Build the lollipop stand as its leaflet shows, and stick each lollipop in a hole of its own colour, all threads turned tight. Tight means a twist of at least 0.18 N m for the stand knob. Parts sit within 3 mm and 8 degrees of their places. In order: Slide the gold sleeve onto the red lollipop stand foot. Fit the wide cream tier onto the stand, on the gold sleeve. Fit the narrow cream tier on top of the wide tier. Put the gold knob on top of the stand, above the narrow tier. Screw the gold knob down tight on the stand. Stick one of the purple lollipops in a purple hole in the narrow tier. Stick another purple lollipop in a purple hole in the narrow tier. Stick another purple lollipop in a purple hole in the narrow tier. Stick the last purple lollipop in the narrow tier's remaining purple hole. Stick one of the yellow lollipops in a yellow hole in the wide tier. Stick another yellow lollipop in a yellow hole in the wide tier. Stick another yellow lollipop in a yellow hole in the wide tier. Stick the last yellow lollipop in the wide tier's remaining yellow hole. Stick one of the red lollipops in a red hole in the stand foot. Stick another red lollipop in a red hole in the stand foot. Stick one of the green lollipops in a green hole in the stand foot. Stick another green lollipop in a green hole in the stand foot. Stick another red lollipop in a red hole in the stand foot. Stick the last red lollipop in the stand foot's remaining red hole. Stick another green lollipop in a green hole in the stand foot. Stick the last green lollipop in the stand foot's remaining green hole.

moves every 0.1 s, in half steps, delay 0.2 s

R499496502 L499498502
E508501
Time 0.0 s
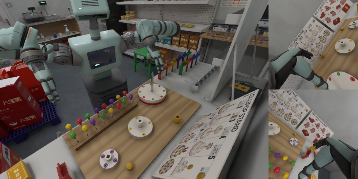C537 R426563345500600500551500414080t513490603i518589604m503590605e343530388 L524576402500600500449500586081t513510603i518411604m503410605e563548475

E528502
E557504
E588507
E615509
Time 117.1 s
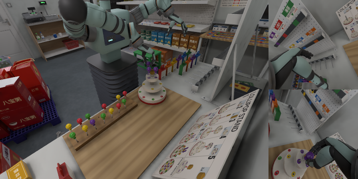C537 R519580425501600501594500465019t512522604i518555606m504553605e451504382 L563551454500600500404500528081t513510603i518411604m503410605e574500528

R496496503
Rt501505499i500495499m500499500
R497504501t500502500i500498500
R498510499t500499500i500501500m500501500
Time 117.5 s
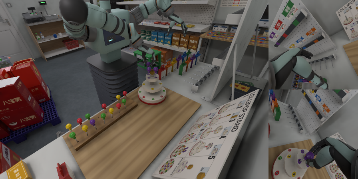C537 R519580425501600501594500465019t512522604i518555606m504553605e451504382 L563551454500600500404500528081t513510603i518411604m503410605e574500528

R498510499t500499500i500501500m500501500
R497506501t500498500i500502500m500502500
R497502501t500498500i500503500m500503500
Rt500495500i500507500m500507500
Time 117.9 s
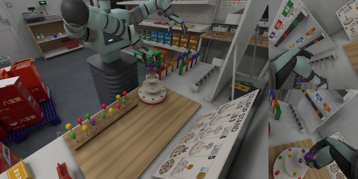C537 R519583425501600501594500466023t512520604i518557606m504555606e452506382 L563551454500600500404500528081t513510603i518411604m503410605e574500528

R497494501t501492500i500509499m500510500
R497490501t501494500
R496480498
R493470487500502500500i500501500
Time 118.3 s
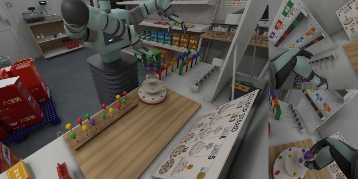C537 R519582425501600501594500465038t512514605i518565605m504564606e452506382 L563551454500600500404500528081t513510603i518411604m503410605e574500528

R486464463500506500500
R475462438500510500500
R459474420501512498500
R448488412501516498500
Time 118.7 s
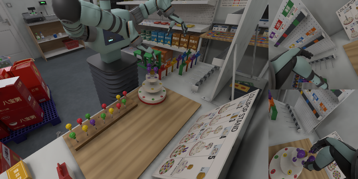C537 R517575417501600501592500461040t513513604i518566605m504565606e442502380 L563551455500600500404500528081t513510603i518411604m503410605e574500528

R436504412500518500500
R430518420500520500500e411514487
R426528427498522499500
R425532433498522499500
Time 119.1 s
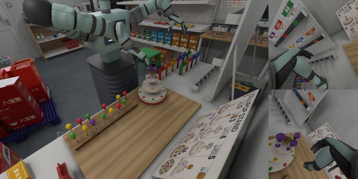C537 R503576397503600502586499449040t513513604i518566605m504565606e421504376 L563551454500600500404500528081t513510603i518411604m503410605e574500528

R423536437500522500500
R421538436500522500500
R421540440500522500500
R419544444498522499500
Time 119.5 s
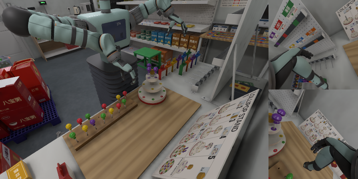C537 R484586380504600502575498434040t513513604i518566605m504565606e401511376 L563551454500600500404500528081t513510603i518411604m503410605e574500528

R419544444498522499500
R420544447501522498500
R419544448500520500500
R419546448498520499500
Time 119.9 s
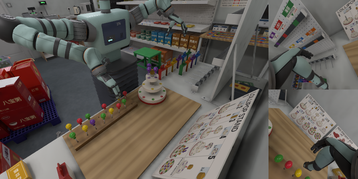C537 R469595369506600502565498424040t513513604i518566605m504565606e386515381 L563551454500600500404500528081t513510603i518411604m503410605e574500528

R419546448498518499500
R421544449500516500500
R433538461500512500500
R449530472498508499500
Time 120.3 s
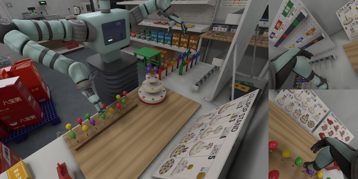C537 R451606357506600501554497416040t513513604i518566605m504565606e377517386 L563551454500600500404500528081t513510603i518411604m503410605e574500528

R472514485
R492502498
hold
hold
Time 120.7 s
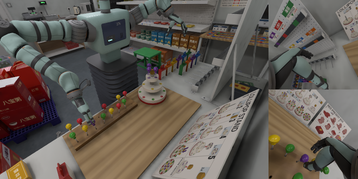C537 R443611353507600500551496414040t513513604i518566605m504565606e375518387 L563551454500600500404500528081t513510603i518411604m503410605e574500528

R504508505499502502500t500503500i500497500m500497500
R506522506t500506500i500495500m500495500e524508481
R504526505i500495500m500495500
R503520504t500505500i500495500m500494500
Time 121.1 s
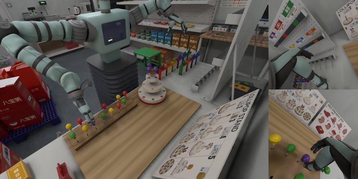C537 R444614353506600499550497413036t513515605i518564605m504563606e378519385 L563551454500600500404500528081t513510603i518411604m503410605e574500528

R500510504t500504500i500495500m500494500
Rt500504500i500495500m500494500
Rt500504500i500495500m500494500
R501496503t500505500i500495500m500494500
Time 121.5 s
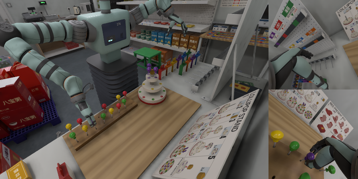C537 R445617354506600499550497413024t513520605i518558605m504556606e379520384 L563551454500600500404500528081t513510603i518411604m503410605e574500528

Rt500499500i500495500m500499499
R502496501501500503500
R504496500501500507500t500506498i499498499m500497498
R508492502500500512500t501513498i499497499m500495499
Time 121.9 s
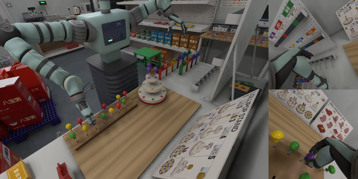C537 R445617354505600500550497413022t513519605i518553606m504554605e380520383 L563551454500600500404500528081t513510603i518411604m503410605e574500528

R505476503t501510498i500498499m500496499
R504460502i500496499
R514452503t500509498m500495498
R529450502500498500500
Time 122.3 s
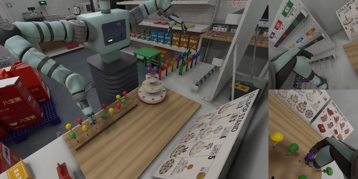C537 R446611353500600500550500413020t513521605i518554606m504554606e380518384 L563551454500600500404500528081t513510603i518411604m503410605e574500528

R554446505500496500500
R578444509500494500500
R589446513500492500500
R592450516500492500500
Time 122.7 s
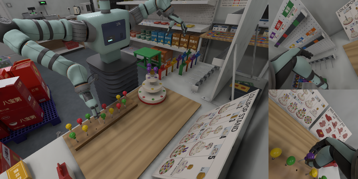C537 R457601354500600500552500415019t513521605i518554606m503554605e383516382 L563551454500600500404500528081t513510603i518411604m503410605e574500528

R590452523500492500500e572484473
R590456527500492500500i500495498e573480476
R590460531498490499500e575484480
R593462535498490499500e582486484
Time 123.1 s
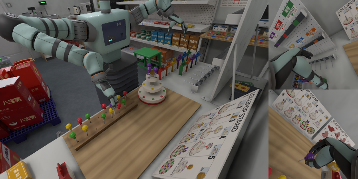C537 R480590359499600500558501419019t513521605i518553605m503554605e398512377 L563551454500600500404500528081t513510603i518411604m503410605e574500528

R591464539500490500500t500510498i499495499e584484489
R589468542501490498500t500512497m500494498
R588470548501490498500i499494498
R586472552498490499500
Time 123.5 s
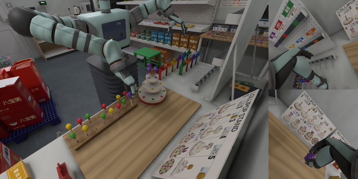C537 R498584366499600500564501423019t513521605i518553605m503553605e416509374 L563551454500600500404500528081t513510603i518411604m503410605e574500528

R581476556498490499500i500494498
R580478562501490498500e584486517
R575480567501490498500
R570480571500490500500
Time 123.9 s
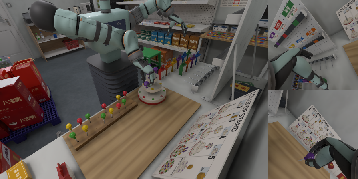C537 R517579379499600500569501428019t513522605i518553605m503553605e435506376 L563551454500600500404500528081t513510603i518411604m503410605e574500528

R564482579498490499500
R556486586499490497500
R544490590501492498500
R529492596501492498500
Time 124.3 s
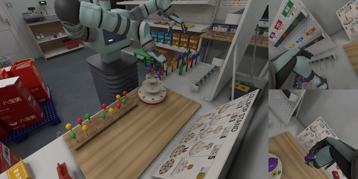C537 R532576396499600500575500433019t513522605i518553605m503553605e451504383 L563551454500600500404500528081t513510603i518411604m503410605e574500528

R507494600500492500500
R484498594500494500500
R469498572501496498500
R464500549500496500500t500510498i500496499
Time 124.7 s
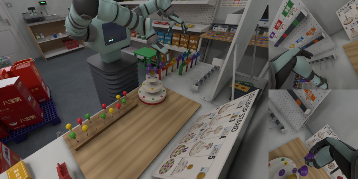C537 R535576417500600499578500437019t513522605i518553605m503553605e462500391 L563551455500600500404500528081t513510603i518411604m503410605e574500528

R475500525t500511497i499495499
Rt500510498
Rt499508498i500496499m501495498
Ri500496499
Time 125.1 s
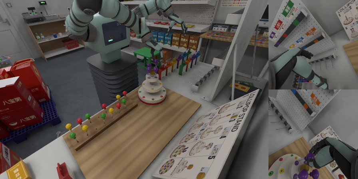C537 R530576424500600499579500439019t513522605i517553605m503553605e463498393 L563551455500600500404500528081t513510603i518411604m503410605e574500528

hold
Rt500509498
R495498502
R493498501
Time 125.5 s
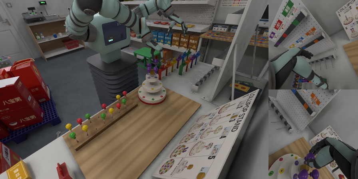C537 R531576424500600499579500439019t512521605i518553605m504553605e463498393 L563551455500600500404500528081t513510603i518411604m503410605e574500528

hold
hold
hold
R497504501
R496510503498500499500
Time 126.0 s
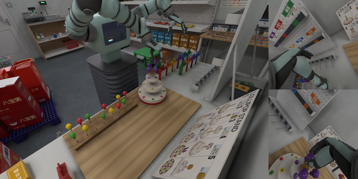C537 R530576424500600499579500439019t512521605i518553605m504553605e463498392 L563551454500600500404500528081t513510603i518411604m503410605e574500528

R496514503
R497516501
hold
hold
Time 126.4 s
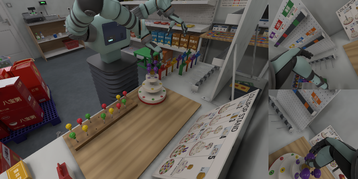C537 R530579424500600499579499439019t512521605i518553605m504553605e464500393 L563551455500600500404500528081t513510603i518411604m503410605e574500528

R497498501
hold
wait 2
R497504501t501505499i500499500m500497499
R496510500t501500500i500499500m500499500
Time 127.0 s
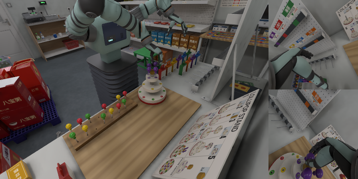C537 R530580424500600499579499439019t512521605i518553605m504553605e465501392 L563551455500600500404500528081t513510603i518411604m503410605e574500528

R496510500t500499500i500501500m500501500
R497506501t499498500i500502500m500502500
Rt499498500i500503500m500503500
Rt500497500i500503500m500503500
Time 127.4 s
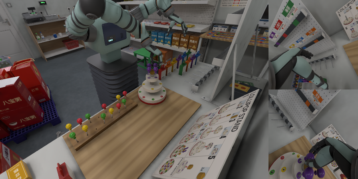C537 R530583424500600499579499439023t512519605i518554605m504555606e465502392 L563551454500600500404500528081t513510603i518411604m503410605e574500528

R497496501t500493500i500509500m500509500
R497490501t501494500i500509500m500509500
R496480498t500496500
R492470493500498500500
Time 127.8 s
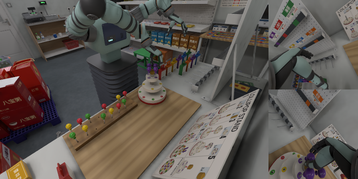C537 R530582424500600499579499439033t512515605i518560606m504560606e465502392 L563551455500600500404500528081t513510603i518411604m503410605e574500528

R480462478499492502500
R466462458497488501500
R448474441497482501500t500501500
R435488432496476503500e402506450
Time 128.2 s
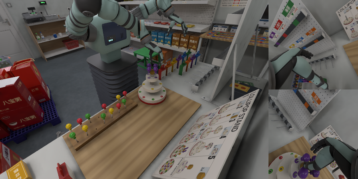C537 R527576421499600498581499442040t512512605i518565606m504565606e457498388 L563551455500600500404500528081t513510603i518411604m503410605e574500528

R427510437495474504500
R422530448495472504500
R422544459494470503500
R423554469494470503500
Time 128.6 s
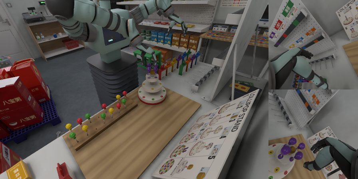C537 R513576407498600495591499458039t512513605i518565606m504565606e434503377 L563551454500600500404500528081t513510603i518411604m503410605e574500528

R424558476494470503500
R424560481495470502500
R423562487495470502500
R422564491496472503500
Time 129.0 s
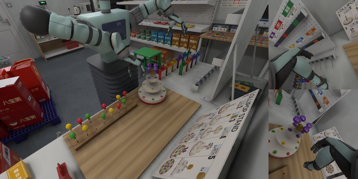C537 R496589399499599489598499481039t512513605i518565606m504565606e414513373 L563551454500600500404500528081t513510603i518411604m503410605e574500528

R425564495496474503500
R428564499495478502500e443528507
R440554501497484501500e455520507
R455538503498488499500e468516508
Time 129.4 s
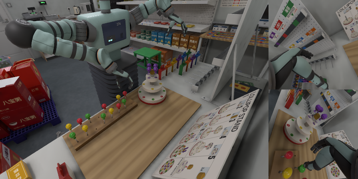C537 R477605397501599485600500504039t512513605i518565606m504565606e399521374 L563551454500600500404500528081t513510603i518411604m503410605e574500528

R476520503e482510504
hold
R501498503499500502500
hold
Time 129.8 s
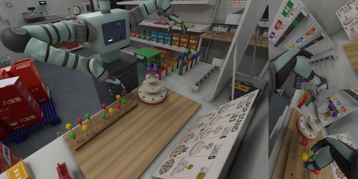C537 R471611397502599484600499509039t512513605i518565606m504565606e394523375 L563551454500600500404500528081t513510603i518411604m503410605e574500528

hold
hold
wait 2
R502498501
hold
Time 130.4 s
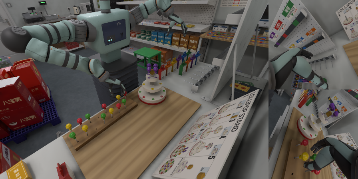C537 R471611397501599484600500509039t512513605i518565606m504565606e395523375 L563551454500600500404500528081t513510603i518411604m503410605e574500528

hold
R499496502
hold
R498504504t500506500i500495500m500494500
R499514506
